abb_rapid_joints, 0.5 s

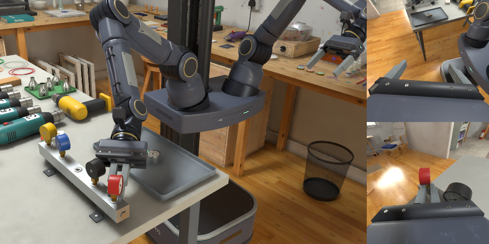R joints 80 36 42 95 4 -25 137, 488 -683 71, 72 -58 -38, -63 -78 0, 11. L joints -5 25 0 85 29 78 70, 463 64 215, -14 -74 -66, -96 27 -11, 110. Torso joints 409. Camera 1061 -972 545, -70 56 -44, 61 79 5
T_ROB_R: MoveAbsJ [80.5,36.0,41.7,94.8,4.5,-24.6,137.2], vmax, fine, tool0;
T_ROB_R: g_MoveTo 11.4;
T_ROB_L: MoveAbsJ [-5.4,24.6,0.2,85.4,29.4,77.6,69.9], vmax, fine, tool0;
T_ROB_L: g_MoveTo 110.0;
Set_torso [409.3];

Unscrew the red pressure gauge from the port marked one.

T_ROB_R: MoveAbsJ [82.4,36.6,43.5,94.4,1.7,-23.0,138.0], vmax, fine, tool0;
T_ROB_R: g_MoveTo 26.4;
T_ROB_L: MoveAbsJ [-5.5,24.6,0.2,85.5,29.4,77.6,70.0], vmax, fine, tool0;
